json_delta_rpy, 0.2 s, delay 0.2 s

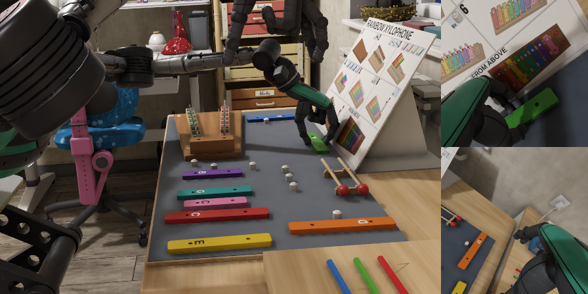R 531 -170 291, 0 0 -100, 100 0 0, 96, tips 15 -12 123, 24 105 124, 6 106 125, -10 40 67, -21 39 60. L 686 308 23, 0 0 -100, -100 2 0, 24, tips 16 -29 123, 24 -68 125, 6 -67 125, -10 -40 59, -21 -40 54. Camera 434 -939 403, 3 96 -29, 100 -4 -5

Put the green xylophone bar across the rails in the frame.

{"left": {"position": {"x": -5.4, "y": 3.4, "z": 28.0}, "rotation": {"roll": 0.1, "pitch": -0.1, "yaw": 2.0}, "grip": 0.09, "index": {"index_x": 0.1, "index_y": 1.3, "index_z": 0.1}, "ring": {"ring_x": -0.4, "ring_y": -0.8, "ring_z": -1.0}}}
